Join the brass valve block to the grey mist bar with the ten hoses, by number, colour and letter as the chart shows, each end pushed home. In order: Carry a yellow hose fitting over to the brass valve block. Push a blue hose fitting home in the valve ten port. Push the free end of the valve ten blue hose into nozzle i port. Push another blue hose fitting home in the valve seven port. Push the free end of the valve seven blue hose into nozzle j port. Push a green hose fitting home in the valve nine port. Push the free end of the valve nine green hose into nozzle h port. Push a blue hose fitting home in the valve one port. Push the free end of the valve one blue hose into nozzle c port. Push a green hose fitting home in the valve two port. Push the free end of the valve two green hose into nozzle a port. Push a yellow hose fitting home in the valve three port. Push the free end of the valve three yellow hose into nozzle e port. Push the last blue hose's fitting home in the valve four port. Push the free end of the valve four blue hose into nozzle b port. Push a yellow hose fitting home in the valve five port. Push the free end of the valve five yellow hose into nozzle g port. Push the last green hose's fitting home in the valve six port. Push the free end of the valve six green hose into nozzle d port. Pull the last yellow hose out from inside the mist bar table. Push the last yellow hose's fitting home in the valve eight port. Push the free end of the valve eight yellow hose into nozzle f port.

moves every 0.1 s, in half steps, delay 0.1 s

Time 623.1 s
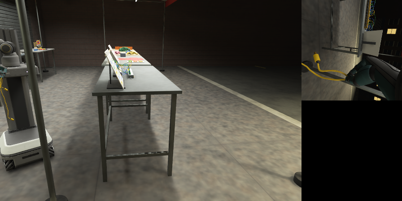C518 R228577593529571435591500541000t513535604i515544606m505538552e136503651

B499496493
B502498497
B507497498
B513495497
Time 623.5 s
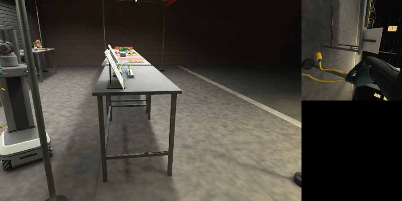C518 R222576590527570434593500537000t513535604i515544606m505538552e133503651

B520493495
B526490493
B531488491
B536485490
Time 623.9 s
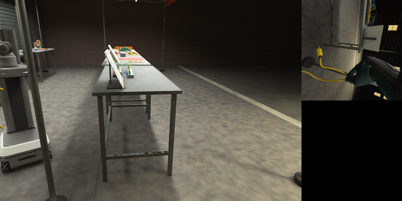C518 R223576582526570434593500536000t513535604i515544606m505538552e134503644

B542484488
B547481487
B551480485
B555478484
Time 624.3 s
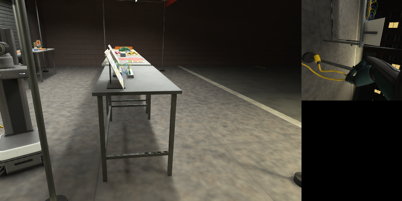C518 R224576564523570433594500533000t513535604i515544606m505538552e137503629

B560476483
B563474482
B566473481
B568473480
